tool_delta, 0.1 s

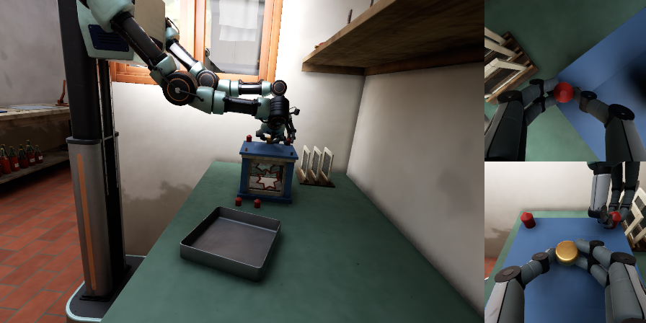R 125 198 1028, 0 56 83, 100 0 -1, 20, tips 0 -18 144, 12 20 146, -12 18 145. L 219 219 1114, 24 94 -24, -71 0 -71, 13, tips 0 15 143, 12 -16 145, -12 -15 145. Base. Camera 437, 2 28 96, 100 -7 0

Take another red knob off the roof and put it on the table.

R492500504500500500485t500534480i500470487m500475489 L501500496500500500487t500470482i500526488m500524489 B500500500
